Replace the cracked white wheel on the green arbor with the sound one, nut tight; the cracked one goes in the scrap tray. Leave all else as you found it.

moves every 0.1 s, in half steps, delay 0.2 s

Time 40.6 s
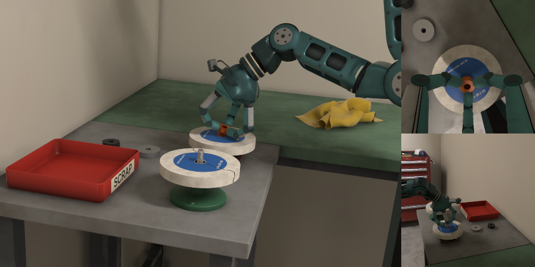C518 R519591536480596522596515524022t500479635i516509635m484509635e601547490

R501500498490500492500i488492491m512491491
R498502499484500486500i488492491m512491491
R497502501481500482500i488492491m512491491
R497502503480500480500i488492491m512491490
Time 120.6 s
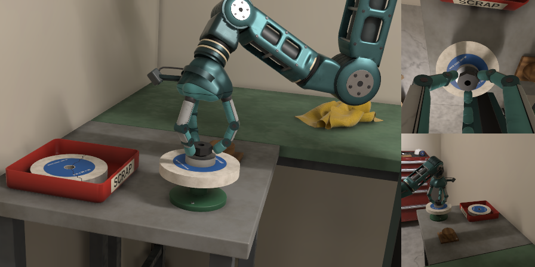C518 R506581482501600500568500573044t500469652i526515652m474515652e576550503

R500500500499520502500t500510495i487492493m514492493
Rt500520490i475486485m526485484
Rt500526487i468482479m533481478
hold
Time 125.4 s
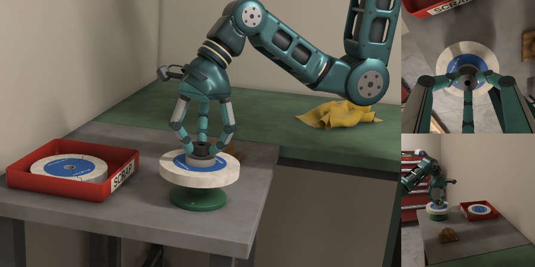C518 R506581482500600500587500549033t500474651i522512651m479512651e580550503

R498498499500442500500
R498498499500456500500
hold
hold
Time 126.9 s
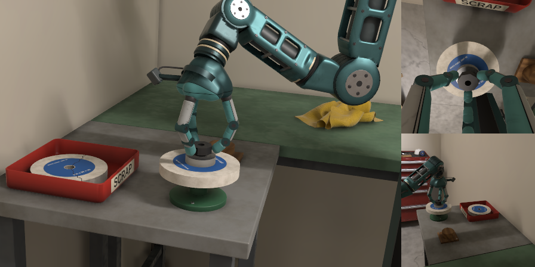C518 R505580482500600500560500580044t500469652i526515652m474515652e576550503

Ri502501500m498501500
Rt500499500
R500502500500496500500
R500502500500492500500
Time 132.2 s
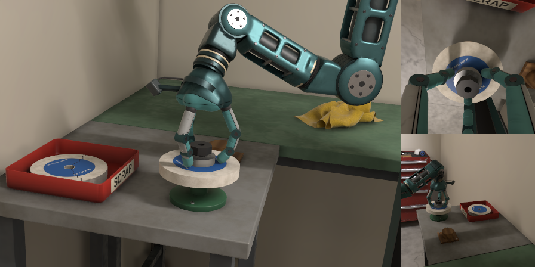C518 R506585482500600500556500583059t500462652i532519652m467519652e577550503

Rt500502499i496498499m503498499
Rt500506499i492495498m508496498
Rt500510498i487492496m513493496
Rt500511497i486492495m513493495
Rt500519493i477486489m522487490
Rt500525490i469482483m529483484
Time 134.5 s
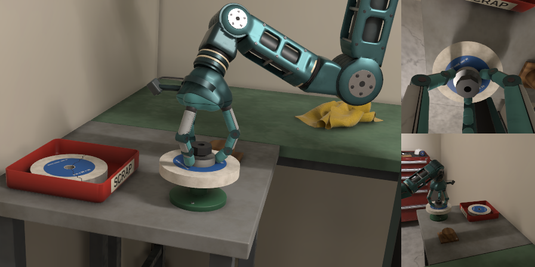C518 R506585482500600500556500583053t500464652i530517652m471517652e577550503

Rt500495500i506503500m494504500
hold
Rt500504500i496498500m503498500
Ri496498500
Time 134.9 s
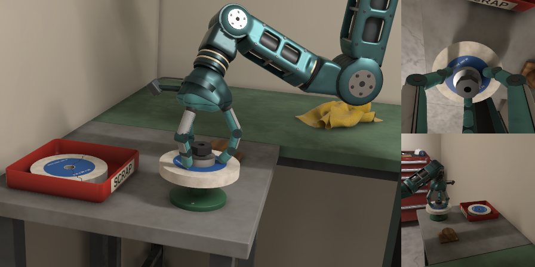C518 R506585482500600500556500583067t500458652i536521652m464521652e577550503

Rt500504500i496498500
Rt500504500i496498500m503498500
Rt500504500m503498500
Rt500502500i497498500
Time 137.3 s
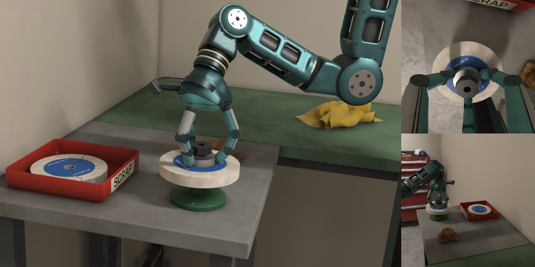C518 R506585483500600500556500583055t500462652i531518652m470517651e577550503

Rt500501501i498499501m501499501
Rt500504501m503498501
Rt500505500
Rt500505500i496498500m504498500
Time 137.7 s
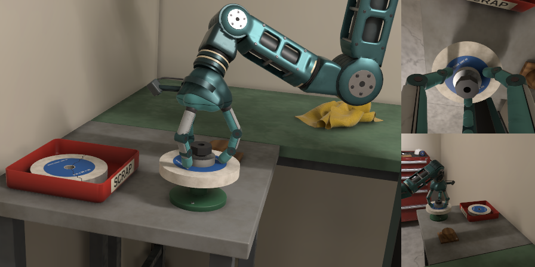C518 R506585483500600500556500583064t500459652i534520653m465520652e577550503

Rt500503499i496498499m503498499
Rt500509497i488493496m512493496
Rt500516495i480489492m519489493
Rt500523492i473484486m527485487
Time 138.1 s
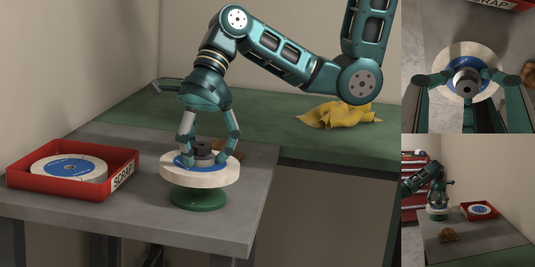C518 R506585483500600500556500583051t500464652i529517652m471517651e577550503

R500498500t500527489i468481482m531482483
hold
R500500500
hold
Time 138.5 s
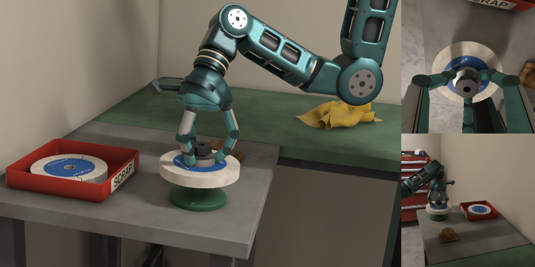C518 R506585483500600500556500583047t500467651i527515651m474515651e577550503

hold
R500496500
R500494500
hold
R500498500t500520493i476486488m523487489
R500500500t500507498i491495497m508495497
R500502500t500499500i501500500m499500500
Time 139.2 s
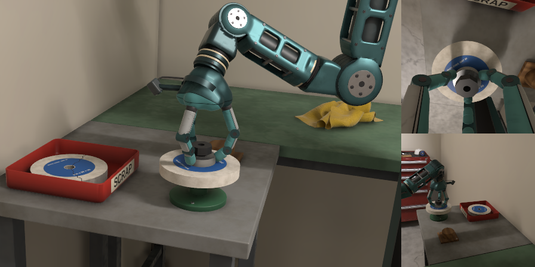C518 R506585483500600500556500583046t500467651i527515651m474515651e577550503

Rt500499500
Rt500498500i501501500m499501500
Rt500498500i501501500m499501500
Rt500494500i506503500m494503500
Rt500493500i508505500m492504500
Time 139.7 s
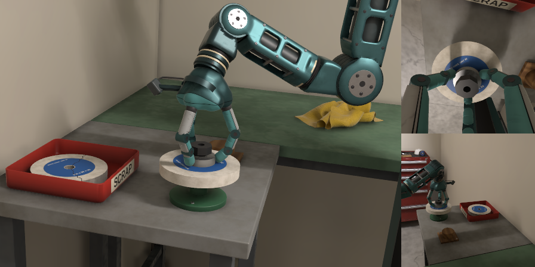C518 R506585483500600500556500583052t500464652i529517652m471517651e578550503

Rt500495501i506504501m494504501
Rt500502501i497498501m502499501
Ri496498501m503498501
Rt500505500i495497500m504498500
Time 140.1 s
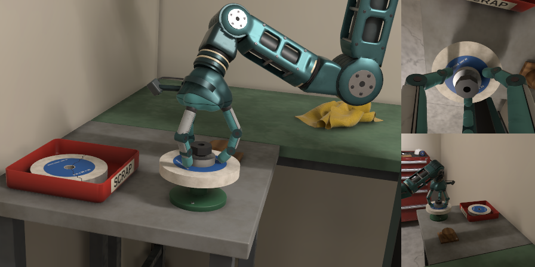C518 R506585483500600500556500583066t500458652i536521652m465520652e578550503

Rt500505500i497498500m503498500
Rt500503499i495497498m504498499
Rt500509497i487492495m512493496
Rt500515495i480489492m519489493
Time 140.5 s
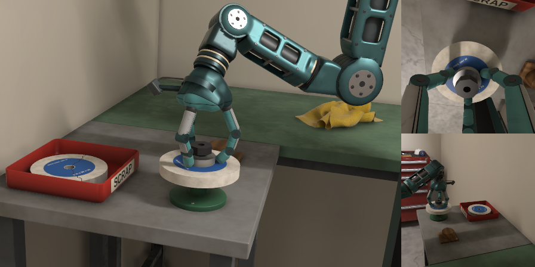C518 R506585483500600500556500583057t500463653i531518653m468518652e578550503

Rt500524491i471483485m528484486
Rt500527489i468481481m531482482
Ri468482482m530482483
hold
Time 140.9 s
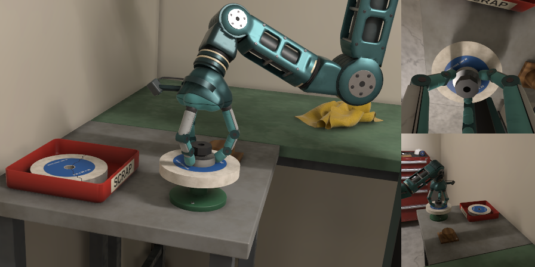C518 R506585483500600500556500583047t500466651i527515651m474515651e578550503

hold
R500496500i469482482
R500494500
R500496500
R500498500t500520493i476486488m523487489
R500500500t500507498i491495497m508495497
R500502500t500499500i501500500m499500500
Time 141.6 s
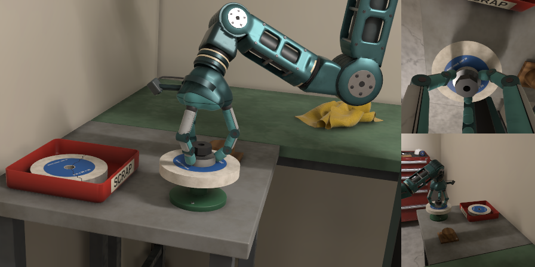C518 R506585483500600500556500583046t500466651i526515651m474515651e578550503

R500502500t500499500
Rt500498500i501501500m499501500
Rt500498500i501501500m499501500
Rt500494500i506503500m494503500
Rt500493500i508505500m492505500
Rt500495501m493504501
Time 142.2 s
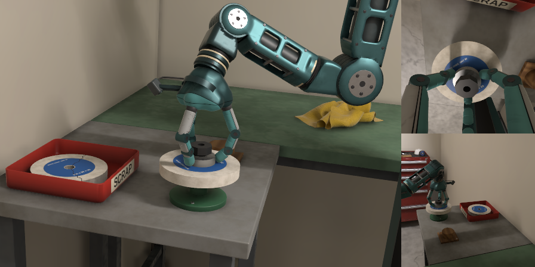C518 R506585483500600500556500583052t500463652i529517652m471517651e578550503

Rt500498501
R499498497m498501501
R497494497
R499488497i501500501
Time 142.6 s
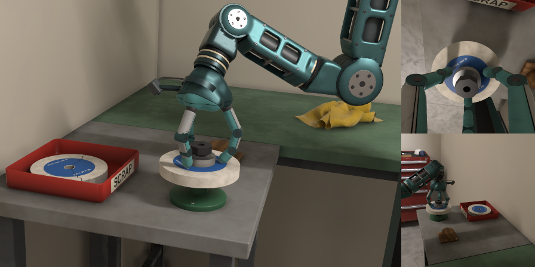C518 R506585483500600500556500583068t500457652i536521652m464521652e578550503

R500484500t500501500i500500501m501499500
R500482500m501500500
R500484500
hold
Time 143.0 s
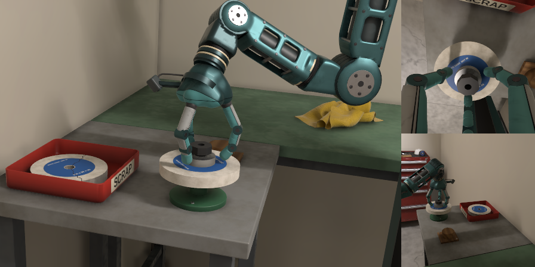C518 R506583482500600500556500583069t500457653i538522653m463521653e577550503

hold
R500500500
hold
Rt500503500i497498500m503498500
Rt500505500i495497500m505497500
R500500500500496500500t500505500
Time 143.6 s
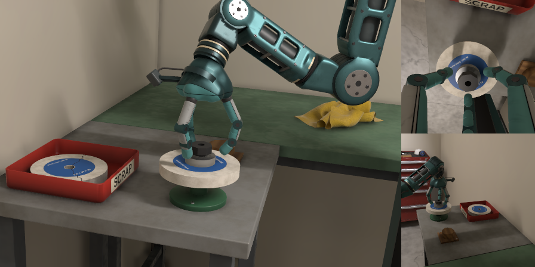C518 R506581482500600500556500583068t500458653i537521653m464521653e576550503

Rt500504499i495497499m505497499
R500500500500494500500t500510497i487493496m512493496
R500500500500488500500t500501500i499500500m501500500
R500498500500478500500m497502501
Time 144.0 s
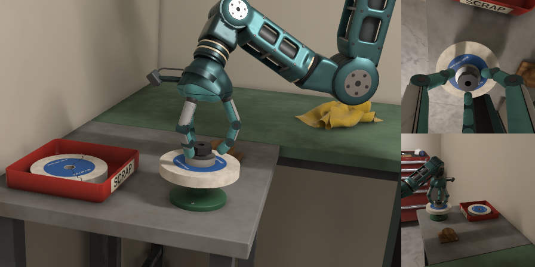C518 R506581482500600500555500584055t500464652i531518652m469518652e575550503

R500498500500458500500
R498500499500440500500t500501501i498499501m502499501
R498502499500434500500t500508500i492495500m508495500
R500500500500438500500t500512500i489494500m511494500
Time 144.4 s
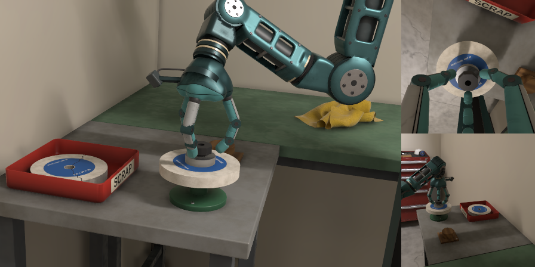C518 R506581482500600500539500592054t500464652i530518652m470518652e573550503

R500500500500460500500t500512500i490494500m510494500
Rt500505498i492496497m508496497
Rt500513493i481489489m520488489
Rt500522487i470483479m531482479
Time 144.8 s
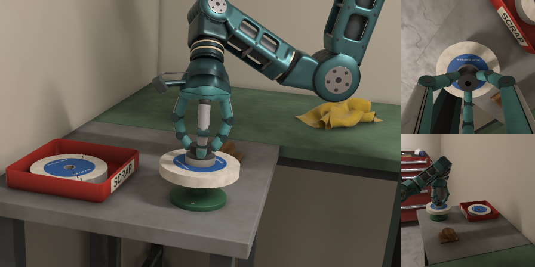C518 R506581482500600500499500600037t500474653i523513653m476514653e566549503

Rt500517492i477487486m523487486
R500498500500500500500t500516493i479488488m522487488
R500496500500506500500t500520490i474485484m527485483
R498496499500520500500t500519491i475486485m525485485
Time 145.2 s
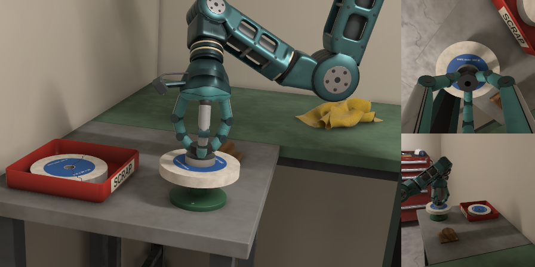C518 R506581482500600500498500600034t500475651i521512652m478513652e566549503

R500496500500538500500t500516493i479488488m522487488
R501496498500554500500t500517492i477487487m523486486
R501496498500562500500t500516493i479488488m522487488
R500496500499564502500
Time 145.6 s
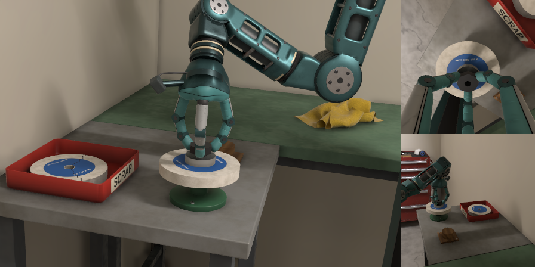C518 R506581482500600500517500599034t500474651i521512652m478513652e570549503

R498496499499566502500t500519491i476486485m525485485
R498496499500566500500t500518492i477487487m524486486
R498496499500564500500t500516493i479488488m522487487
R498496499502564501500t500519491i476486485m525485484
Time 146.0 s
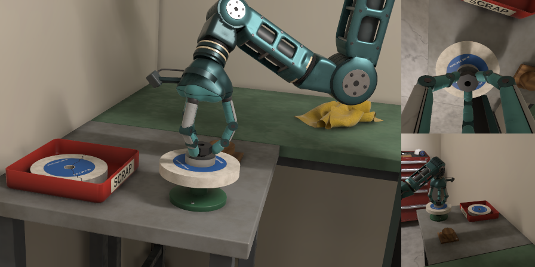C518 R506581482500600500560500580034t500474651i521512652m478513652e577550503

R498496499501550503500t500516493i479487488m522487487
R498496499499526502500t500518491i476486485m525485484
Rt500521490i473484483m528483482
Rt500524488i470482480m531482479
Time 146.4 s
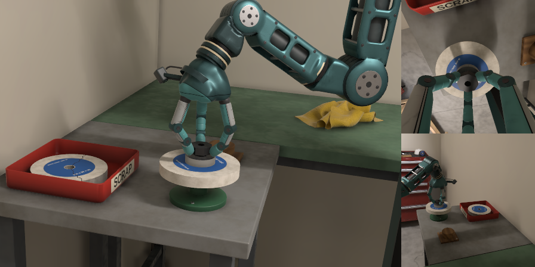C518 R506581482500600500586500552034t500475651i521512652m478513652e580550503

hold
Rt500512495i484490492m517490492
R498496499500496500500t500499500i500500501m500500501
R498496499500494500500i501500500m499500500
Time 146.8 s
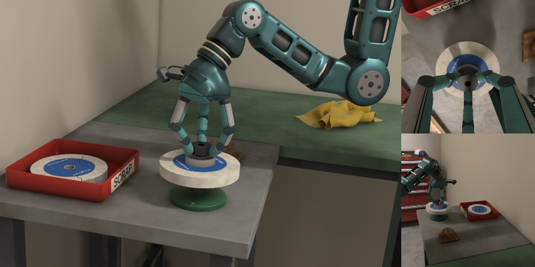C518 R506581482500600500587500549033t500475651i521512652m478513652e580550503

R498496499500494500500t500498500i501501500m499501500
R500498500500490500500t500498500i501501499m499501499
R500500500501482498500t500497500i501501499m499501499
R499500502501464498500t500496500i504503499m496502499
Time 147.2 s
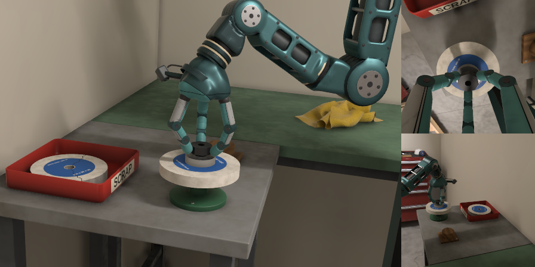C518 R505580482500600500586501552039t500473651i524514653m475514653e580550503

R500502500500438500500t500497501i505503500m496502500
R502502501500420500500t500497500
R502500501500414500500t500498501i502501501
R500500500500412500500t500505500i495497500m505497500
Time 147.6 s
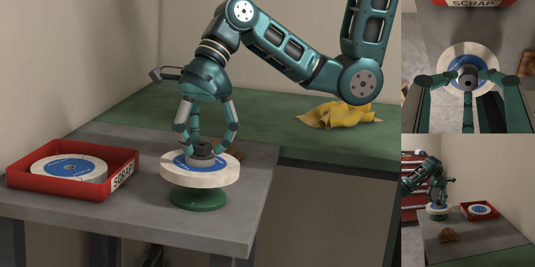C518 R506581482500600500564500577047t500468652i528516652m472516652e577550503

R498500499500412500500t500511500i490494500m510494500
R497500501500432500500t500511500i490494500
R499500502501466498500t500506498i492495497m508495497
R500500500t500515493i480489489m520489489
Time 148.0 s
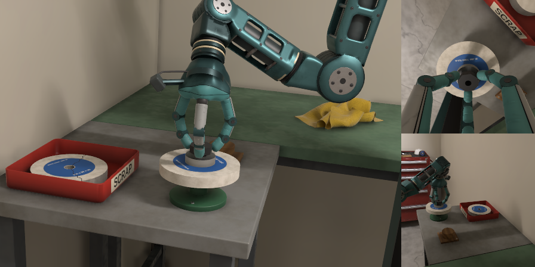C518 R505581482499600500506500600037t500474653i524514653m477513653e569549503

Rt500524486i470483479m530483479
Rt500525486i469482479m531482479
R502498501500508500500t500519491i476486486m525486485
R502498501500520500500t500516492i479488488m522487487
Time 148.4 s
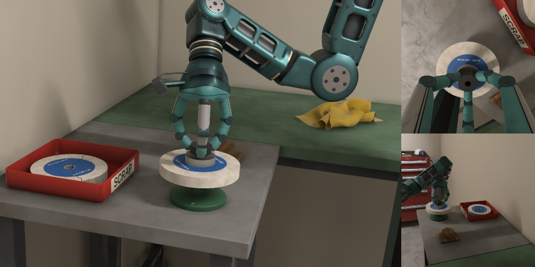C518 R505581482500600500497500600034t500475652i522513652m478513652e566548503

R502498501500538500500
R502498501499554502500
R502498501499562502500
R502498501500564500500t500518492i477487487m523486486
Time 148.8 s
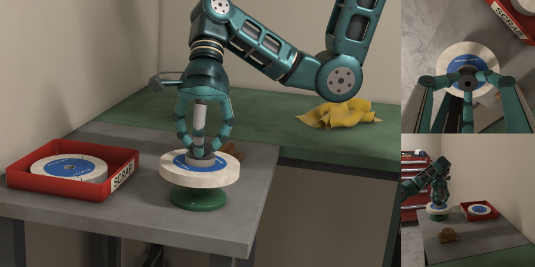C518 R505581482501600500517500599034t500475651i522513652m478513652e568549503

R500498500500566500500t500521490i474485484m526484484
R500498500500566500500t500524488i471483481m529483481
R502498501499566502500i470482480m531482479
R503498499499566502500t500522489i472484483m528483482
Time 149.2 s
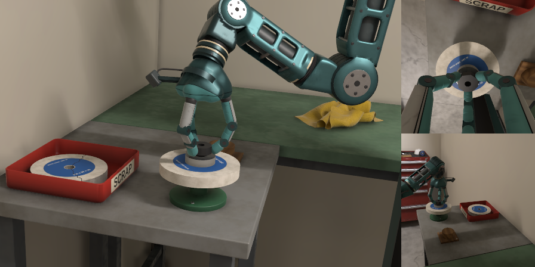C518 R505581482501600500565500576034t500475651i522513651m478513652e577550503

R501498498500550500500t500518492i477487487m523486486
R501498498500524500500t500521490i474485485m526484484
Rt500523489i471483482m529482481
Rt500524487i470482480m531482479
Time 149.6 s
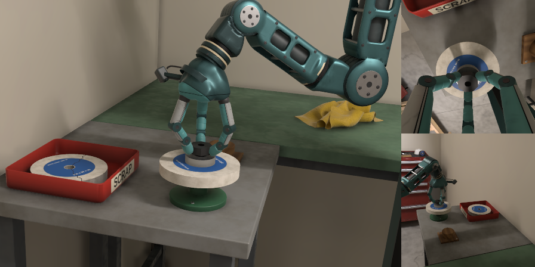C518 R505581482500600500587500550034t500475651i522513651m478513652e580550503

hold
Rt500513495i484490492m517490492
R500496500500498500500t500500501i500500501m500500501
R500496500500496500500t500499500i501500500m499500500
R500498500500494500500t500499500i501501500m499501500
R501500498500490500500t500498499i501501499m499501499
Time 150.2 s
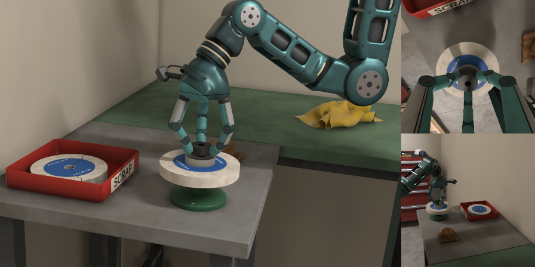C518 R505581482500600500587500550036t500474652i523513652m477513653e580550503

R500500500500484500500t500498499i501501499m498501499
R502500501500464500500t500496499i502501499m497502499
R502500501500438500500t500498500i502501500m498501500
R500500500500420500500t500498501i502501501m497501501
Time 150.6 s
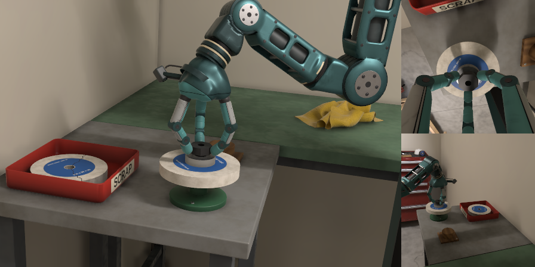C518 R505581482500600500581500559041t500472651i525514652m475514652e579550503

R497500501500414500500t500498501i502501501
R497500501500412500500t500502501i497498501m503498501
R500500500500412500500t500508501i491495500m509495500
R500500500500432500500t500502500i496498499m504498499
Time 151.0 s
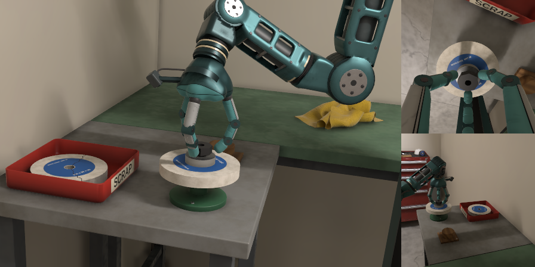C518 R506581482500600500535500593046t500469652i527516652m473516652e573550503

R498500499500468500500t500511496i486492494m515492494
R500500500t500520490i476486485m524486485
Rt500519492i478487488m523487487
Rt500519491i477487487m524486486
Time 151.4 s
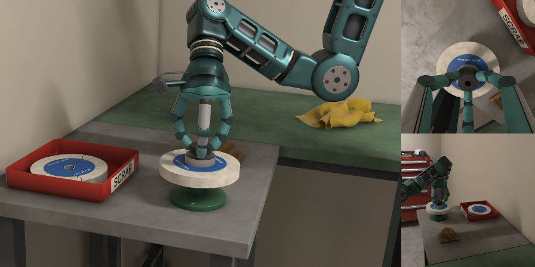C518 R505581482500600500497500600035t500474652i522513651m478513652e566549503

R500498500500508500500t500522489i473484483m528484482
R500498500500520500500t500517493i479488489m522487488
R502498501500536500500
R502498501500552500500
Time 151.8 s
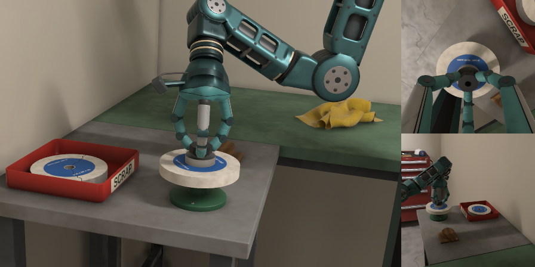C518 R505581482500600500501500600034t500474651i521512651m478513651e566549503

R502498501500562500500
R502498501500566500500t500520491i476486486m525485485
R502498501500568500500t500522489i473484483m528483482
R502498501500568500500t500525487i470483480m531482479
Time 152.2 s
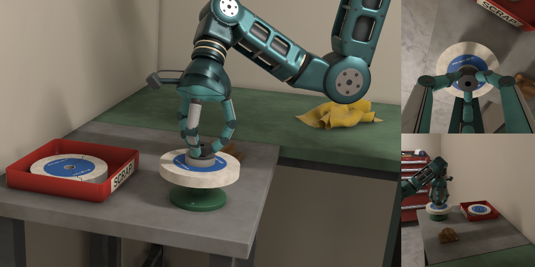C518 R505581482500600500539500592034t500474651i521512651m478513652e572549503

R502498501500568500500t500524488i470483481
R503498499500568500500
R503498497500554500500t500522489
R499498497501530503500
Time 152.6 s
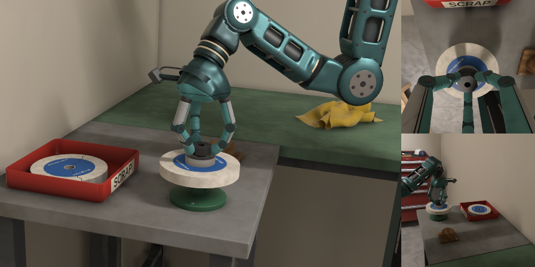C518 R505581483501600500576499565033t500475651i520512651m477513652e578550503

Rt500526488i472484482m529483481
R496502499501496498500
hold
hold
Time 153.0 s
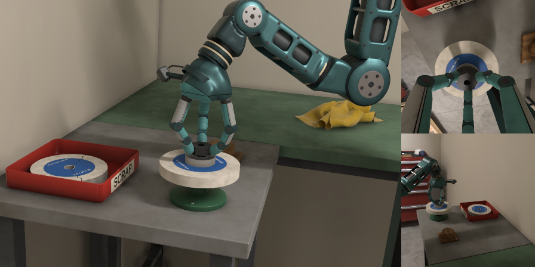C518 R506581482500600500585500552033t500473651i520512651m480512651e580550503

hold
Rt500526487m528482481
R496500499498508499500i472483482m528482481
R494500498498514499500i472483482m528482481
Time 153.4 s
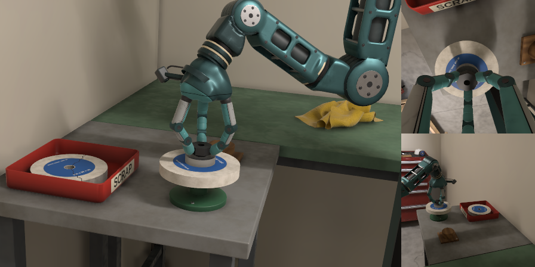C518 R506581483500600500584499555033t500473651i520512651m480512651e580550503

R493500497500516500500t500515494i484490492m516489491
Rt500501500i498499500m502499500
Rt500499500i501500500m499500500
Rt500499500i501501500
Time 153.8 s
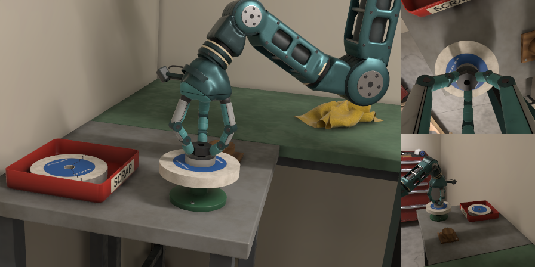C518 R506581482500600500587500550034t500472652i521512651m479512651e580550503

Rt500498499i501500499m500500499
Rt500497500i501501499m500500499
Rt500492500i508505500m493504499
Rt500494501i510506501m491505500
